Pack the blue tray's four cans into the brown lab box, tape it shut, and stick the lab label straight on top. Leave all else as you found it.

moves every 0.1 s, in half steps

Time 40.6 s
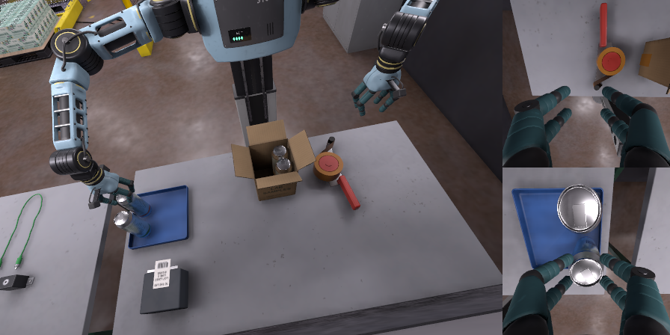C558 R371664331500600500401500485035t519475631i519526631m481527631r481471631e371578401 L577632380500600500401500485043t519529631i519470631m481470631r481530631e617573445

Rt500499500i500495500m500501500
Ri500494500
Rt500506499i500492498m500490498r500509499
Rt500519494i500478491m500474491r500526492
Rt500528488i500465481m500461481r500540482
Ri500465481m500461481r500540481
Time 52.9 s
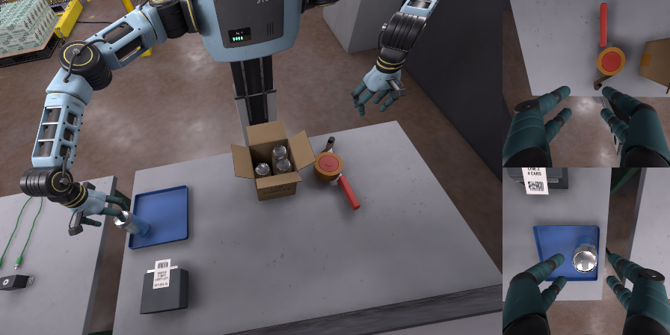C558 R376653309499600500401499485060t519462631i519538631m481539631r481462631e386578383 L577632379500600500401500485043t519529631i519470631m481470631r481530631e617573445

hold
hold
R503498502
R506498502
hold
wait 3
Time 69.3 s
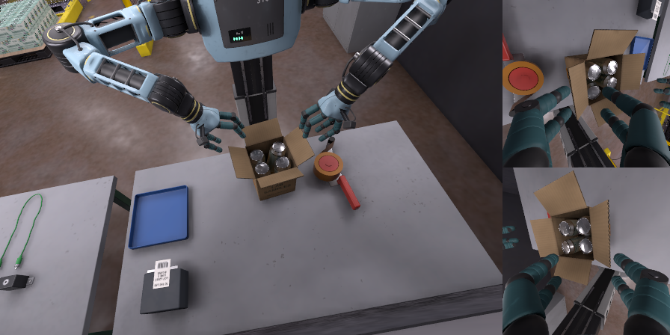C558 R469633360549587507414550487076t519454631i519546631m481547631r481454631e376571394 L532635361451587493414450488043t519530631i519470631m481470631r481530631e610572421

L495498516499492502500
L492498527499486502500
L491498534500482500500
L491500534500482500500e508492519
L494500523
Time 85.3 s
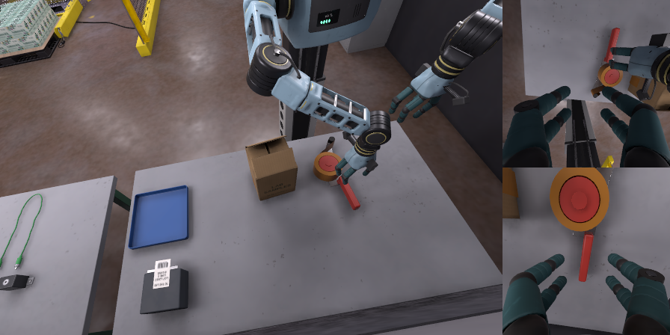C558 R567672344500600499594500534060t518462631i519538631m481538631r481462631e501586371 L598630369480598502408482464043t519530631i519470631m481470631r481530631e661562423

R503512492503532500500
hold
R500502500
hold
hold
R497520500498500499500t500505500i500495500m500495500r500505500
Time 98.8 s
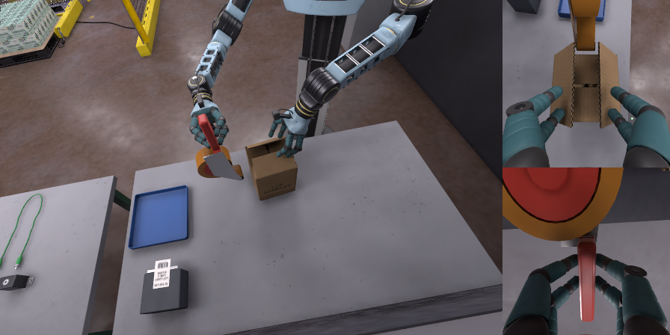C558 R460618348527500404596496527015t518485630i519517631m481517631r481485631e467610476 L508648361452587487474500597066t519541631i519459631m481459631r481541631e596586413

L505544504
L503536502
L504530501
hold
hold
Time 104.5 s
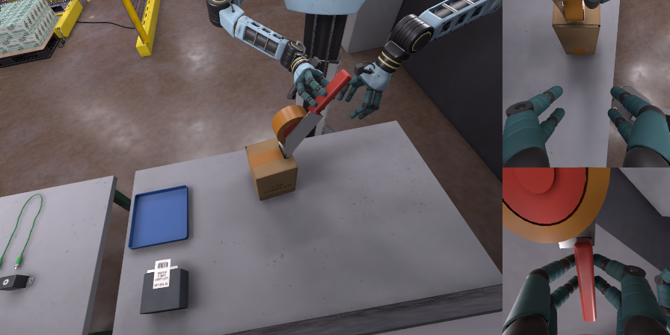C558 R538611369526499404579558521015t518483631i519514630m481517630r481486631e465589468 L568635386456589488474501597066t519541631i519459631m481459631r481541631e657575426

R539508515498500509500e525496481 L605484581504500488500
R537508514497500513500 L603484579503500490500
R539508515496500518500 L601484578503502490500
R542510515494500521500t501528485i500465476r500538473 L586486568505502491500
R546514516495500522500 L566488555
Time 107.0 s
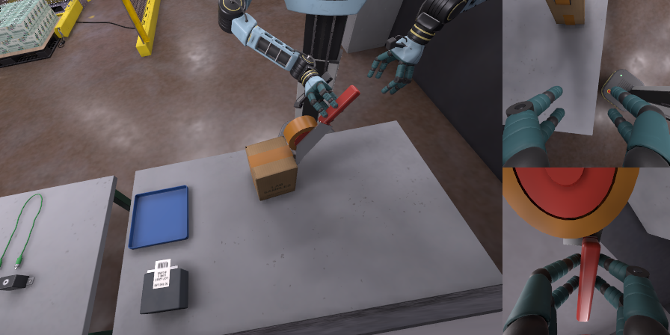C558 R546625371527500404568570519015t519488630i519519631m481516630r481485631e474593464 L593631404463593490474500597066t519541631i519459631m481459631r481541631e677578452

R462478493503502487500
R474486497501502493500
R496490502501502496500
R518488506501502493500
R536484513502500488500
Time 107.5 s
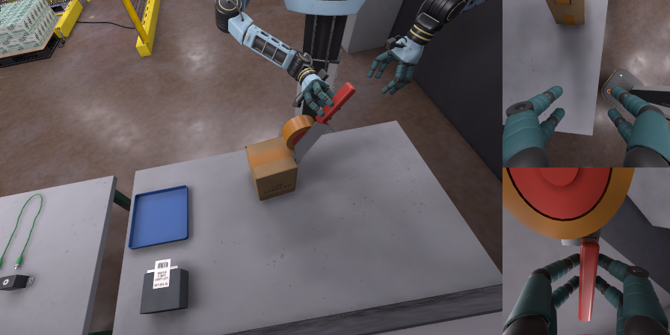C558 R544622370526500404575563520015t519487630i519519631m481516630r481485630e471593465 L593631404463593490474500597066t519541631i519459631m481459631r481541631e677578452

R548482517504500485500i500458472m500462476
R540484517503500487500
R526490513
hold
R499496504
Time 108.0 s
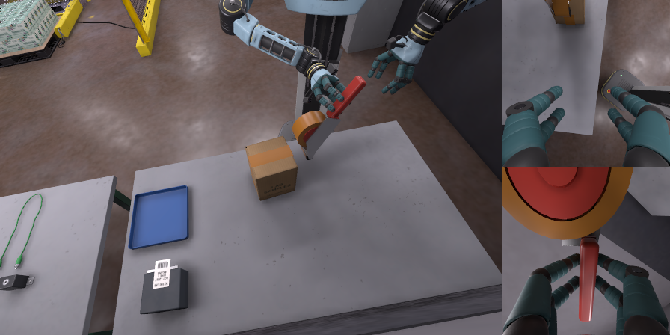C558 R551620373526499404580556522015t519487630i519518631m481516631r481485630e474595464 L594631404463593490474500597066t519541631i519459631m481459631r481541631e677578452

hold
R498496503
hold
hold
R499496504 L499500504
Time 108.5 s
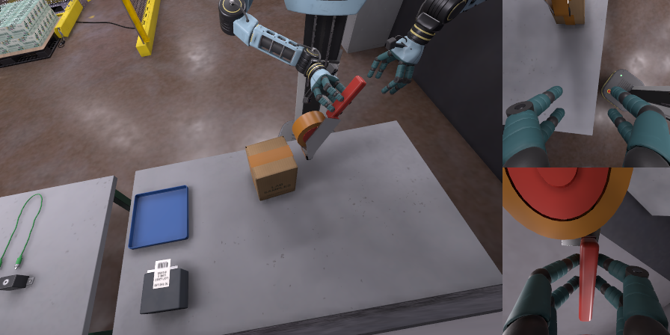C558 R551620372526499404580556522015t519487630i519518631m481516631r481485630e474595464 L594631404463593490474500597066t519541631i519459631m481459631r481541631e677578452

R498496506 L496500505
R496496505500500500500
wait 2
R499498504
hold
B501500501
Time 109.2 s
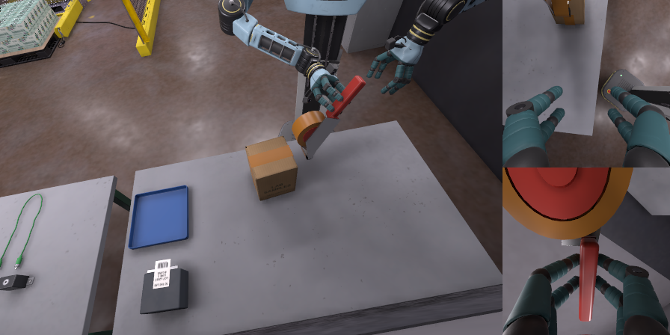C558 R550620373526500404581555522015t519487630i519518631m481516631r481485630e474595464 L593631404463593490474500597066t519541631i519459631m481459631r481541631e677578452

B504499507
Rt499521490i501458472m501461475r501539472 B509498519
B516496533
B522495545
B527495554
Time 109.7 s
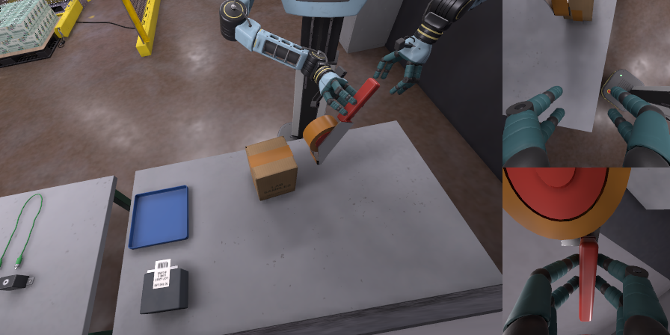C558 R560620367535499406578555529015t519487630i519518631m481516631r481485630e476595450 L600631402464593487465500594066t519541631i519459631m481459631r481541631e679578457

B532494563
B535493570
B537493574
B537494575
B537494575
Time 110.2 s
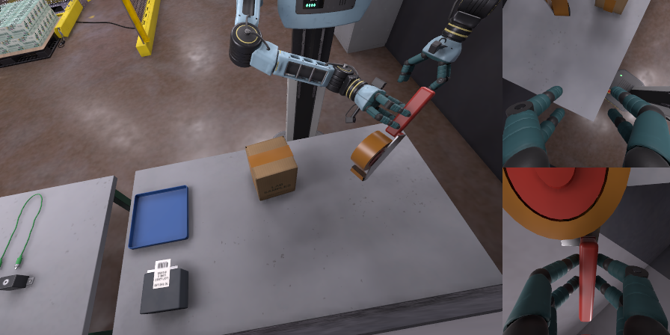C558 R590620353558500419568555548015t519487630i519518631m481516631r481485630e487595412 L619631398469593478442500582066t519541631i519459631m481459631r481541631e682578472

B536493572
B533493566
B529494559
B525495550
B520496539
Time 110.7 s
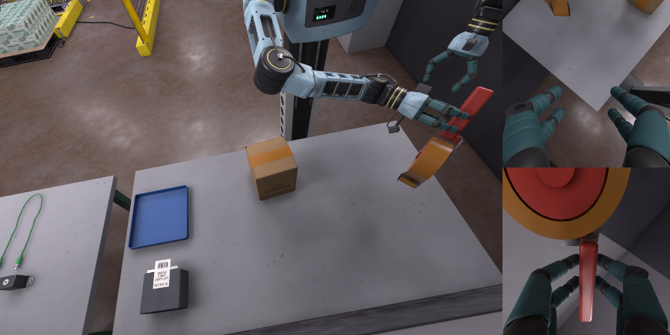C558 R620620348576500435555555563015t519487630i519518631m481516631r481485630e506595382 L638631399475593472424500566066t519541631i519459631m481459631r481541631e680578486

B513497526
B506499513
hold
hold
hold
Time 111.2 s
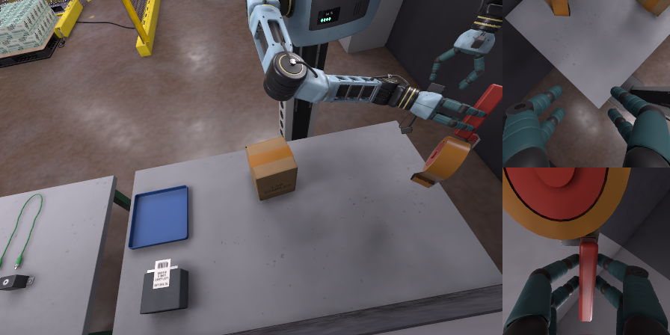C558 R627620349579499439551555566015t519487630i519518631m481516631r481485630e511595376 L642631400477592470421500562066t519541631i519459631m481459631r481541631e680578489

hold
hold
hold
hold
hold
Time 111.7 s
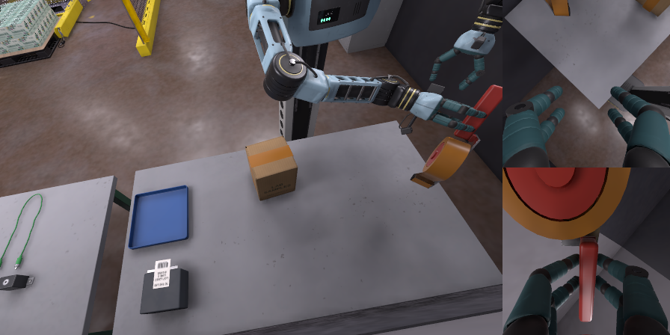C558 R627620349579500439551555566015t519487630i519518631m481516631r481485630e511595376 L642631400476593470421500562066t519541631i519459631m481459631r481541631e680578488

R493482502508500503500
R487468500519502505500
R461460497534504509500
R434464496544508512500
R401474496554510515500e414426486
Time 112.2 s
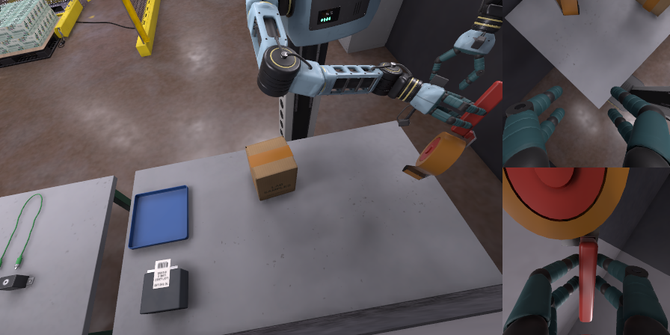C558 R623616348578511438551547572015t519486630i519518631m481516631r481485630e505588374 L642631400476593470421500562066t519541631i519459631m481459631r481541631e680578488

R378482493563512517500e395420494
R367488491568516518500e391416505 Le500500497
R362490490568518518500e398418516
R362492490566522519500e403420525
R365492490565526521500
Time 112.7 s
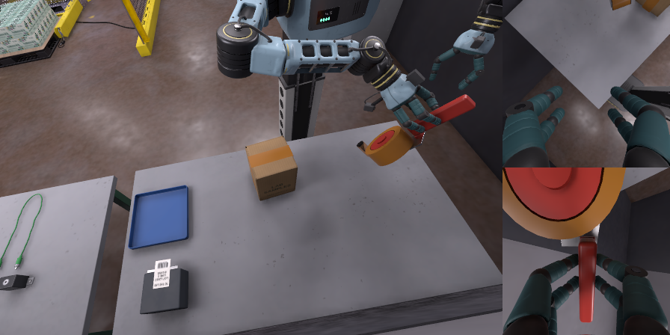C558 R594614346566551445557513581015t518486631i519517631m481516631r481485630e482572375 L641631400476593470421500562066t519541631i519459631m481459631r481541631e680578489

R369500491565530524500
R381512492564534525500
R403536494562538529500
R427560496559540532500t500524488i501460472m501462475r501539472
R455588495555542534500e549504480
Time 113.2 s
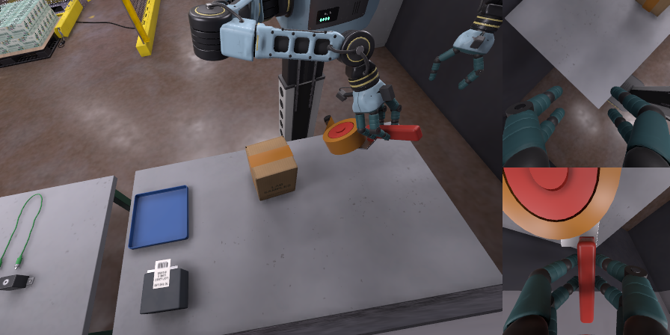C558 R571619344545580461573492567015t518485631i519516630m481516631r481485630e472565379 L641631400477593470421500562066t519541631i519459631m481459631r481541631e680578488

R477610497553544537500e580518469
R491626498550546537500e595532468
R499630502545544536500e602548471
R500632503539540534500e604560478
R500632503532534528500e593566489
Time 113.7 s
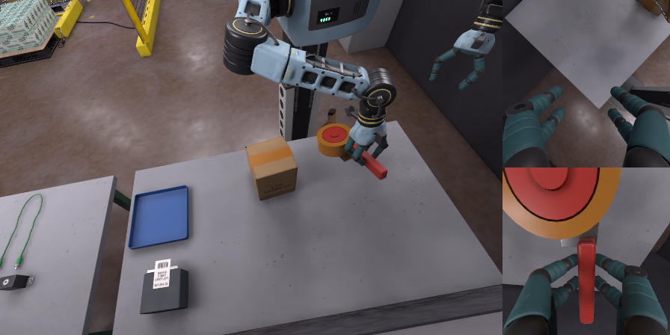C558 R567647343510599488594494534015t518485631i519516630m481516630r481485630e491572373 L642631400477593470421500562066t519541631i519459631m481459631r481541631e680578488

R498632503523524519500e575574496
R496632502514514511500e556576504
R495626503e549572506
R496616502e537568511
R496604502e536562513
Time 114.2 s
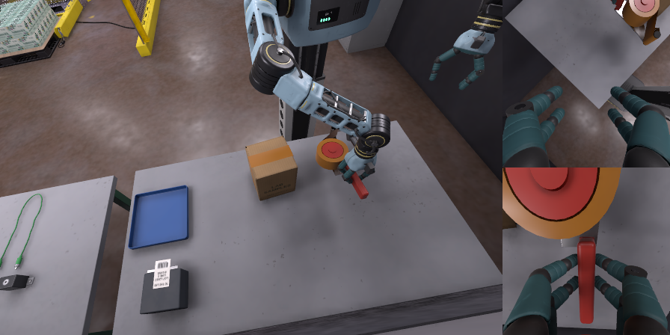C558 R567674343500600499597500523015t518485631i519516630m481516630r481485630e504588373 L642631400477593470421500562066t519541631i519459631m481459631r481541631e680578489

R496592502e532558515
R495576503e530548514
R495560503i501461473m501462476r501539473
R496544502
R498532503
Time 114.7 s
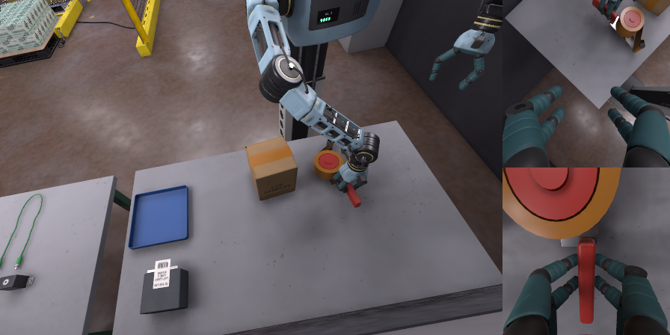C558 R567693343501600498597500523015t518485631i519516630m481516630r481485630e509598376 L642631400477593470421500562066t519541631i519459631m481459631r481541631e680578489

hold
R498506503502500501500
hold
hold
hold
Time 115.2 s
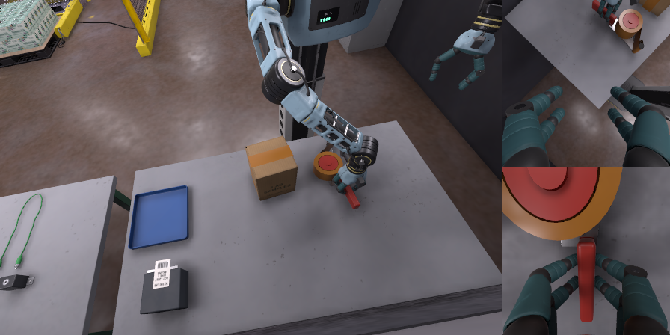C558 R567695343500600499597500523015t518485631i519516630m481516630r481485630e510600377 L642631400477593470421500562066t519541631i519459631m481459631r481541631e680578489

R496498502501500498500t500519492i501468482m501470484r501531482
Rt500507498i500488496m500489496r500512496
Rt500499500i500501500m500501500r500499500
Rt500497500i500503500m500503500r500497500
Rt500495500i500505500m500505500r500495500
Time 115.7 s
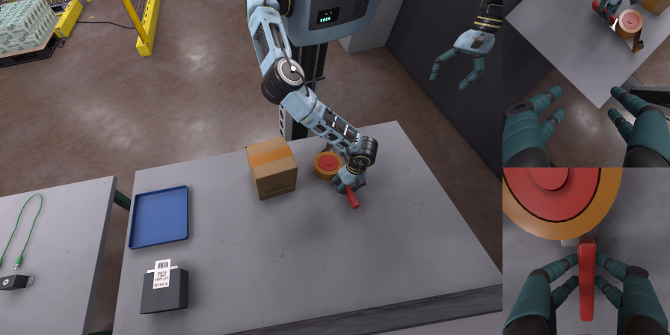C558 R567696343501600499597499523021t518483631i519519631m481519631r481482631e510600377 L642631400477593470421500562066t519541631i519459631m481459631r481541631e680578489

Rt500484499i500514499m500514499r500485499
Rt500486500i500514500m500513500r500486500
Rt500491499i500508500m500508500r500490500
Rt500498500
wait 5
R499496502
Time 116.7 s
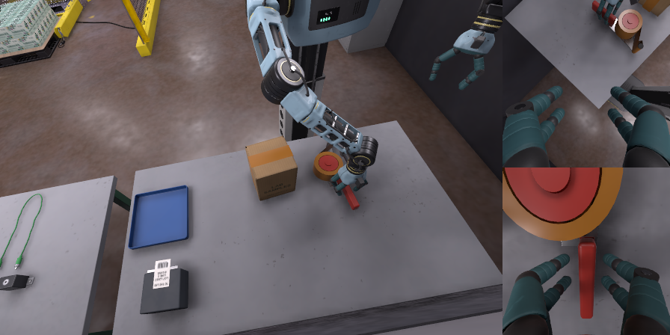C558 R567695344501600499597499523045t518469631i519531631m481530631r481469631e510600377 L642631400477593470421500562066t519541631i519459631m481459631r481541631e680578488

R499478502
R499456502
R497434500
R496420499503500500500
R497402500e474442484
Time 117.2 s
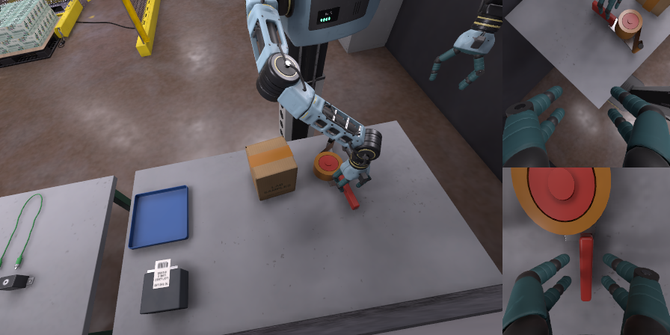C558 R567686343501600499597499523045t518469631i519531631m481530631r481469631e506594375 L642631400476593470421500562066t519541631i519459631m481459631r481541631e680578489

R497386500e477434484
R499376502e470432489
R499370502e472430493
R498368503
R496368502
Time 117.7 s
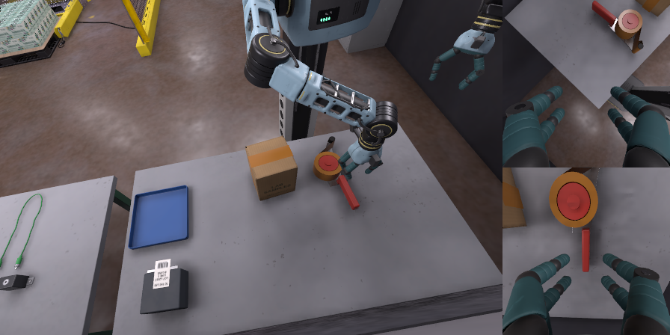C558 R567660343501600500597499523045t518469631i519531631m481530631r481469631e500579373 L642631400476593470421500562066t519541631i519459631m481459631r481541631e680578489

R496372502
R499380502
R499400502e493454505
R499426502
R499456502
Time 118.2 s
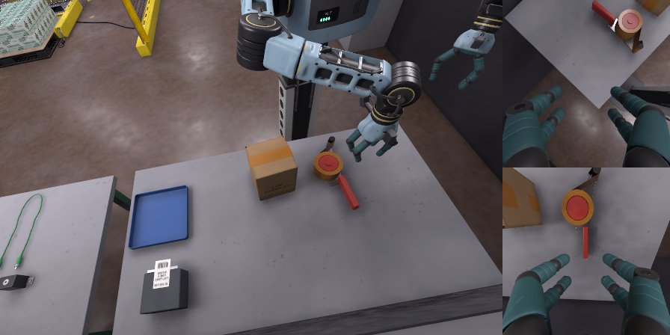C558 R567638343501600500597499523045t518469631i519531631m481530631r481469631e496569373 L642631400476593470421500562066t519541631i519459631m481459631r481541631e680578489

hold
hold
R496498502
hold
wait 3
R497500500
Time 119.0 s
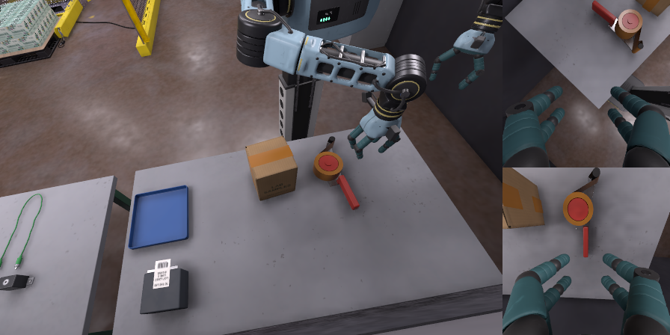C558 R567634343501600500597499523045t518469631i519531631m481530631r481469631e496567373 L642631400477593470421500562066t519541631i519459631m481459631r481541631e680578489

R496500499
hold
hold
hold
hold
B500495500
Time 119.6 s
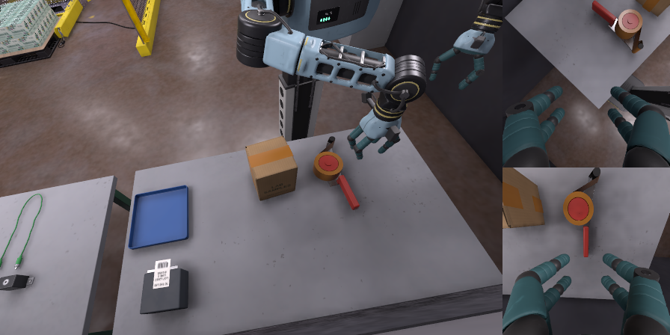C558 R567634343501600500597499523045t518469631i519531631m481530631r481469631e496568373 L642631400477593470421500562066t519541631i519459631m481459631r481541631e680578489

B499486500
B498476500
B497467500
B496459500
B495451500
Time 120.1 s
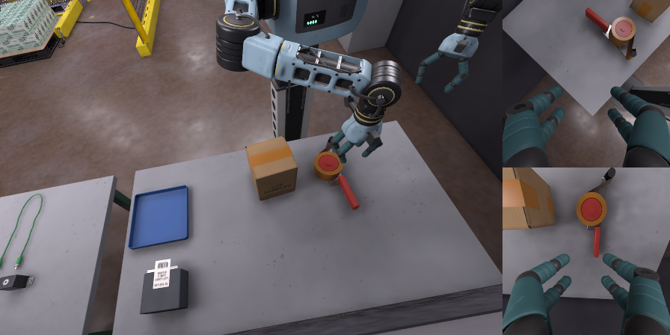C558 R553634340501600500597499523045t518469631i519531631m481530631r481469631e482568371 L628631397476593470421500562066t519541631i519459631m481459631r481541631e666578486

B495445501
B495440501
B495436500
B494433500
R496500502 B494432500
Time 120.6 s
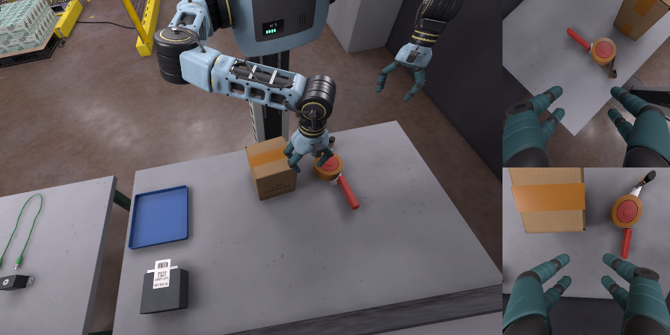C558 R520634334501600501597499523045t518469631i519531631m481530631r481469631e450568365 L595631392476593470421500562066t519541631i519459631m481459631r481541631e633578480

B494433500
B495435500
B495438501
B495443501
B495449500
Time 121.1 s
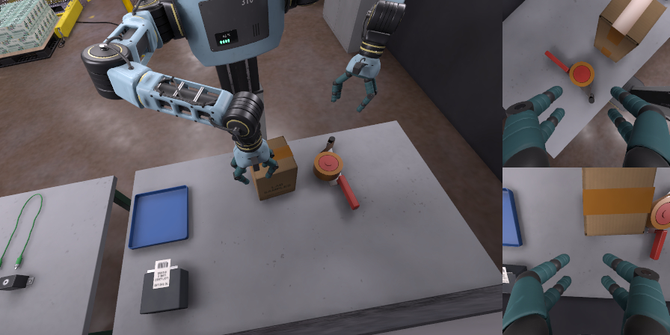C558 R486634328501600501597499523045t518469631i519531631m481530631r481469631e416568358 L560631385477593470421500561066t519541631i519459631m481459631r481541631e599578474

B496456500
B497465500
B498474500
B499483500
hold
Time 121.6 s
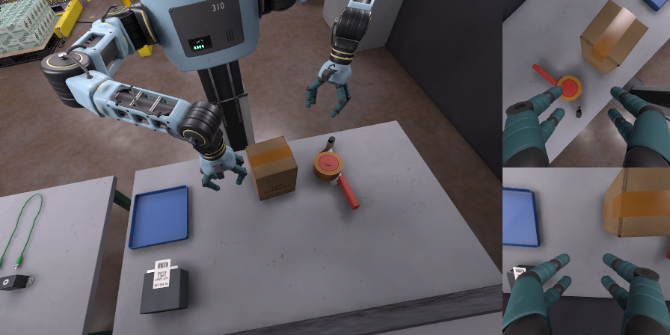C558 R468634325501600501597499523045t518469631i519531631m481530631r481469631e399568355 L542631382477593470421500561066t519541631i519459631m481459631r481541631e582578471

hold
hold
hold
hold
hold
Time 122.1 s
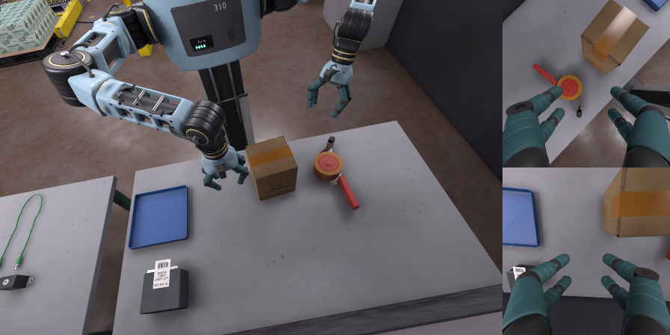C558 R469634325501600500597499523045t518469631i519531631m481530631r481469631e398568355 L544631382476592470421500561066t519541631i519459631m481459631r481541631e582578471

hold
hold
hold
R487504497494492501500t500505500i500495500m500496500r500505500
R471510492490484503500
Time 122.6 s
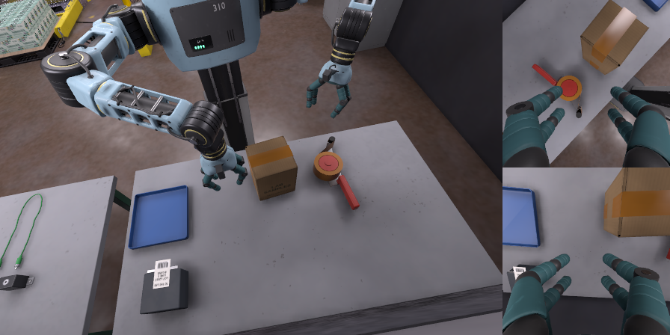C558 R469634325501600500597499524045t518470631i519531631m481530631r481469631e398568355 L543631382477593470421500561066t519541631i519459631m481459631r481541631e581578471

R447518486482470504500t500505500i500495500m500495500
R429524480475460506500t500501500i500499500m500499500r500501500
R412532473468448508500t500507498i500490498m500491498r500510498
R398538468464442510500t500501500i500498500m500498500r500502500e417500518
R392542465460436512500t500507498i500490498m500491498r500509498
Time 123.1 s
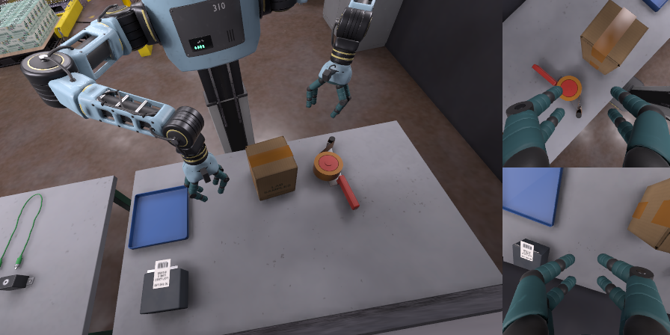C558 R454640319499598481585511552028t518478630i519522630m481523630r481478630e384568357 L543631382477593470421500561066t519541631i519459631m481459631r481541631e581578471

R389544466460436515500t500498501i500502501m500501501r500498501
R389544466461436517500
R388544464460436522500
R389544466457438525500
R389544466456442529500
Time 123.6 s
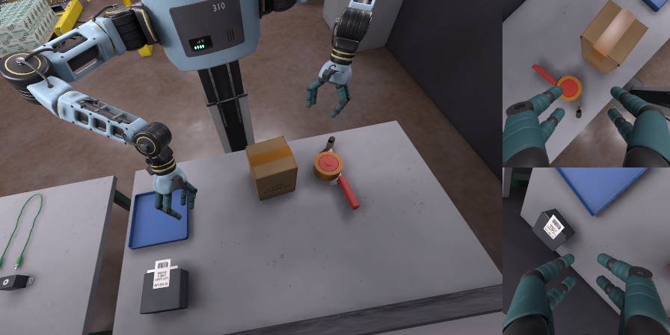C558 R432649311503589455553537576031t518476631i519523631m481523631r481477631e364571366 L543631382477593470421500561066t519541631i519459631m481459631r481541631e581578471

R391546464457444532500m500501500e425544556 Le501498496
R392548463457446535500e434550557
R403562461458452533500e453554547
R418578458462458531500e476552527
R447596458471470523500e510556497
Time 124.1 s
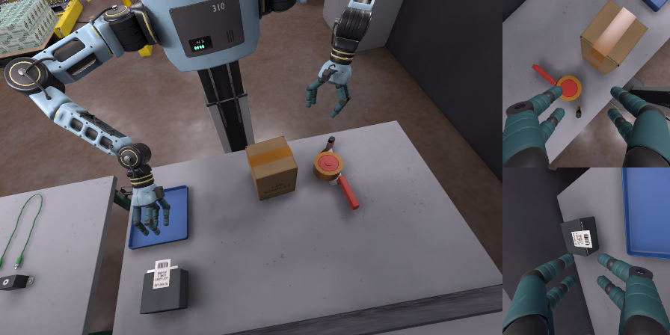C558 R409661301508571430505570571032t518476631i519524631m481524631r481476631e351581376 L543631382477593470421500561066t519541631i519459631m481459631r481541631e582578471

R473604460482480516500
R492592468490488510500
R500570477492494507500
R502540488
R501518496497500500500
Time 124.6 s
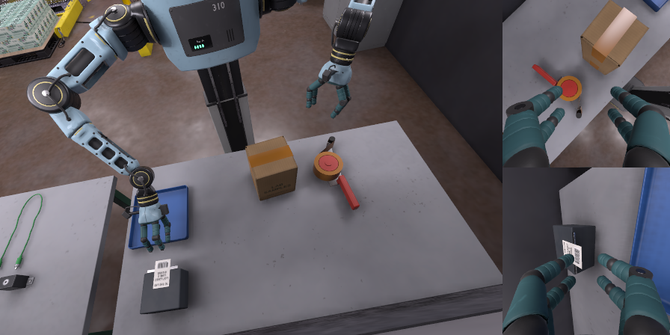C558 R405679294509565425491576564032t518476631i519524631m481524631r481476631e357591372 L543631382477593470421500561066t519541631i519459631m481459631r481541631e582578471

hold
hold
hold
hold
hold
hold
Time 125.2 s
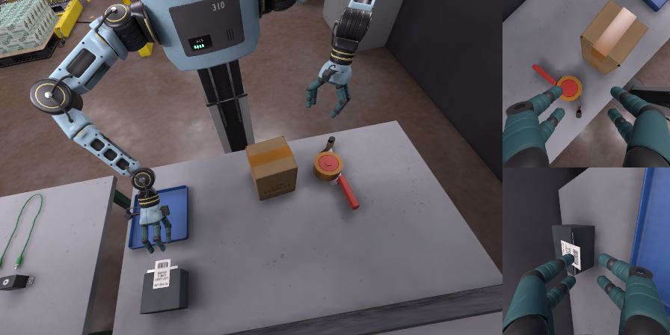C558 R406680294510565424492576564032t518476631i519524631m481524631r481476631e358591372 L543631382477593470421500561066t519541631i519459631m481459631r481541631e582578471

R502496501
hold
hold
hold
R501512486
